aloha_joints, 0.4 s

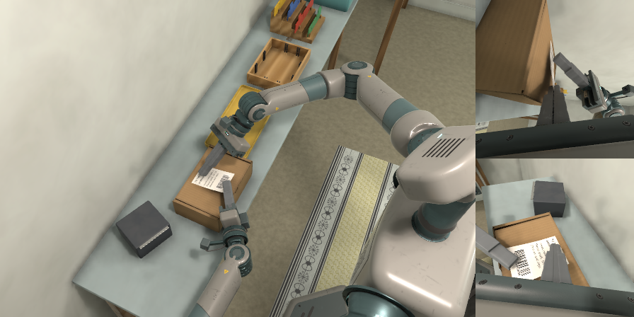R joints 60 48 -69 107 -102 49 -11, 647 -120 102, 31 63 -71, 89 -45 0, 0. L joints 50 30 -92 117 -32 -36 6, 557 -110 101, 60 -79 -14, 24 1 97, 0. Torso joints 701. Camera 177 488 1242, 29 -50 -82, -87 -49 0
[0.881, 0.530, -1.606, 2.047, -0.557, -0.632, 0.107, 0.00, 1.041, 0.840, -1.206, 1.869, -1.773, 0.859, -0.200, 0.00, 0.701]

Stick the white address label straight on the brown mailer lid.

[0.880, 0.529, -1.606, 2.044, -0.557, -0.630, 0.107, 0.00, 1.031, 0.837, -1.208, 1.860, -1.777, 0.850, -0.207, 0.00, 0.701]
